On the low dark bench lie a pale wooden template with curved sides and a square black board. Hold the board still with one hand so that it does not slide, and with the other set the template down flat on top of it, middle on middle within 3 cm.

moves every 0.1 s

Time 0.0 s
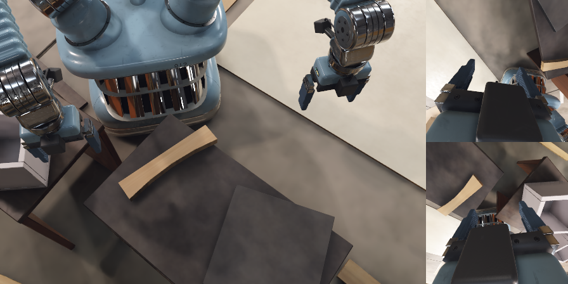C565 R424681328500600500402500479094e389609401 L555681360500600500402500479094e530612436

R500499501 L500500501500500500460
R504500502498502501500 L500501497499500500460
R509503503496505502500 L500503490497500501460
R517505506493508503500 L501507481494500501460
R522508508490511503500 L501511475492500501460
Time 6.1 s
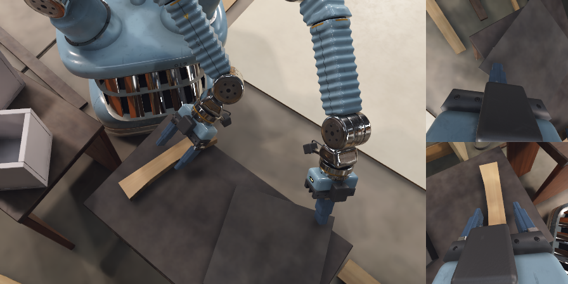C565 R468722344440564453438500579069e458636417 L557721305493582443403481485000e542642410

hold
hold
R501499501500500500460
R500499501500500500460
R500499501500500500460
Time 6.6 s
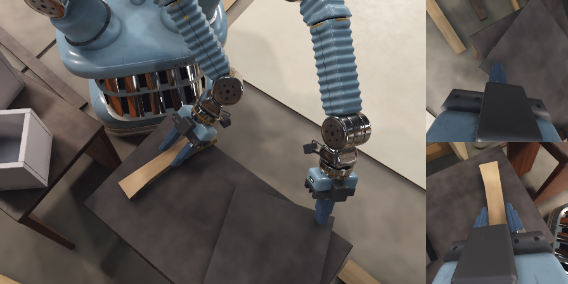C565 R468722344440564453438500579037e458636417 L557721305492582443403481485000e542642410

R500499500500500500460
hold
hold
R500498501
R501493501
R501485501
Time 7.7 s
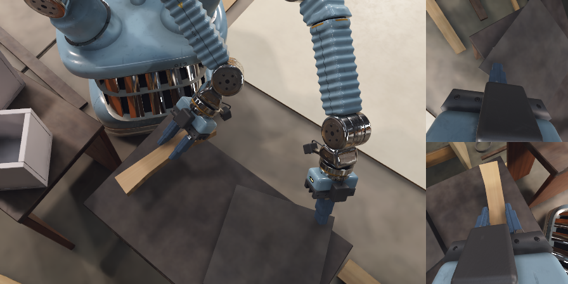C565 R468713344440565453438500579037e455631418 L557721305492582443403481485000e542642410

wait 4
R501500500
hold
hold
hold
R504495496499496500500
R509492491499492500500
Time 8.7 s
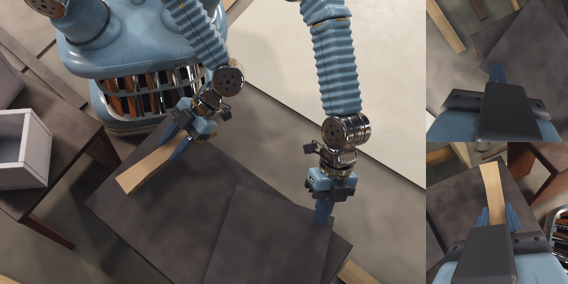C565 R468713343441564452437500578037e455631418 L557721305492582443403481485000e542642410

R515490485500487500500
R519490480500484500500
R522491476500482500500
R524492475499481500500
R525493474499480500500
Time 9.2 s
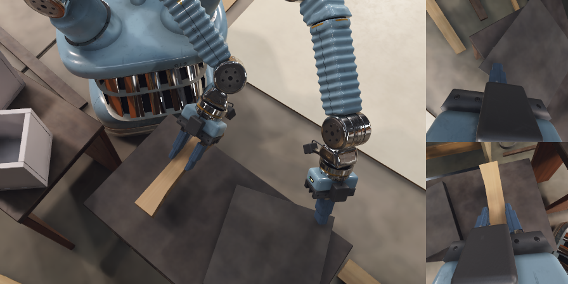C565 R477709333455565438419500558037e453630417 L557721305492582443403481485000e542642410

R526494474499479500500
R525495474500480500500
R526496474500480500500
R526497474500480500500
R527498475499479500500
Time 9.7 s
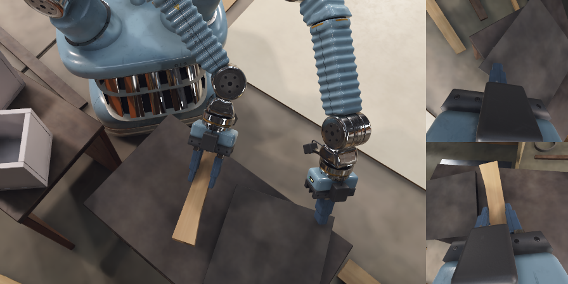C565 R490707321479565427404500528037e452631413 L557721305492582443403481485000e542642410

R527498476499479500500
R526499476500479500500
R525500475500480500500
R526501476500480500500
R527501476499480500500
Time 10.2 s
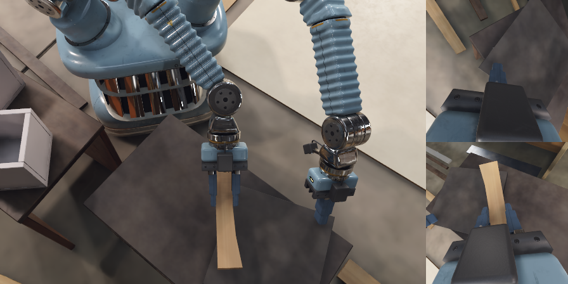C565 R503707309504564424400500494037e449634404 L557721305492582443403481485000e542642410

R527502476499479500500
R526503477500480500500
R526504477500479499500
R526506478500480499500
R525507479499480499500
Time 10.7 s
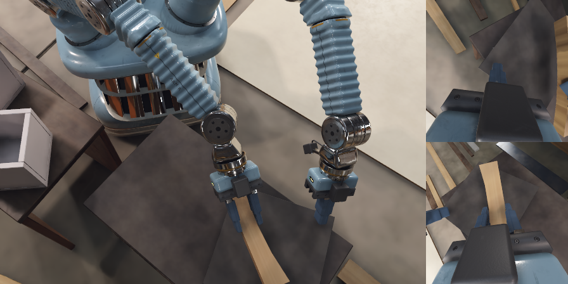C565 R516710297530564430408500460037e444642390 L557721305493582443403481485000e542642410

R523509481500481500500
R519510483499483500500
R513513487500488499500
R509513491499492499500
R505512495
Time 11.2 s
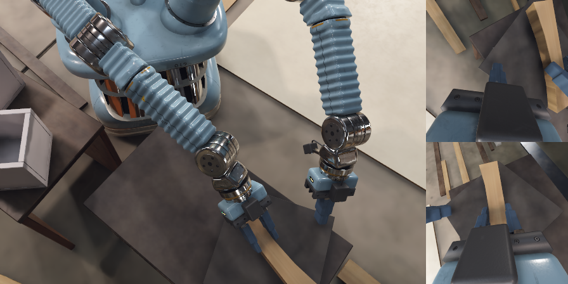C565 R525715290546564439421500439037e439658378 L557721305493582443403481485000e542642410

R502509499
R501505501
hold
hold
hold
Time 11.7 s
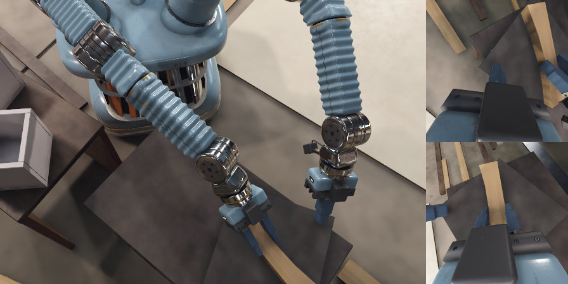C565 R525718289547564439421500438037e440660377 L557721305493582443403481485000e542642410

R500499501500500500528
hold
R500500501
hold
hold
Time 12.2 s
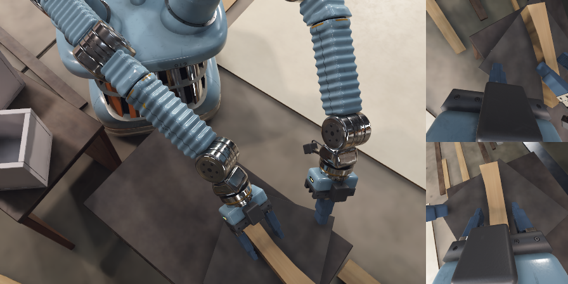C565 R525718289547564439421500438065e440660377 L557721305493582443403481485000e542642410

hold
R499496503
R497489505
R494478509 L500500501
R491470513 L500493501
R490463515 L503482504500500500530
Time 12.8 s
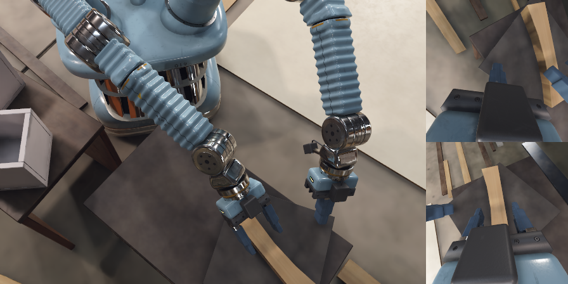C565 R523711292547564439421500438065e437652379 L557721305492582444403481485000e542642410

R489461515 L508469509
R490463515 L511463515499500500540
R491468513 L513460517499500500538
R494475510e488487501 L512465516
R495482507 L510472512
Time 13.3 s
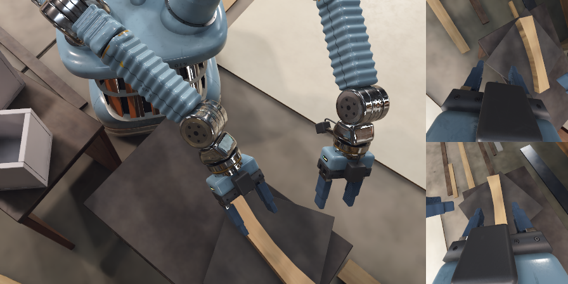C565 R518694298547564439421500438065e430637383 L561704311493582443403481485060e542633418

R497489505 L506483508
R498495503 L503492504
R500498502 L501498502
hold
hold
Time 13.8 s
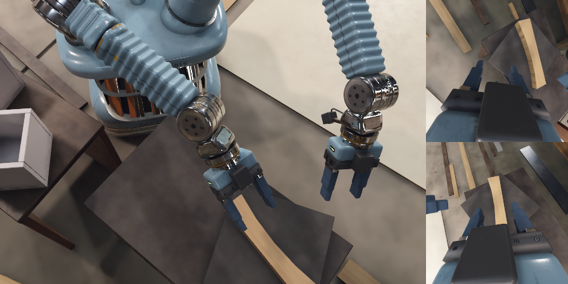C565 R517691299547564439421500438065e429635383 L563700313493582443403481485060e542631420

hold
hold
hold
hold
hold
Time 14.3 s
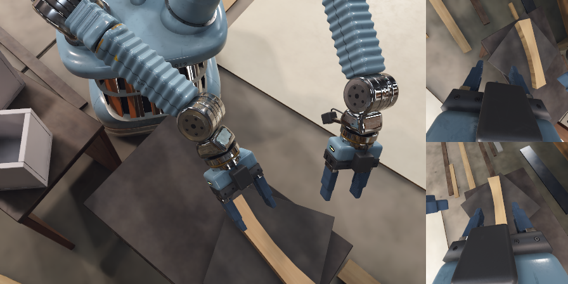C565 R518692299547564439421500438065e429635383 L563700313493582443403481485060e542631420

done
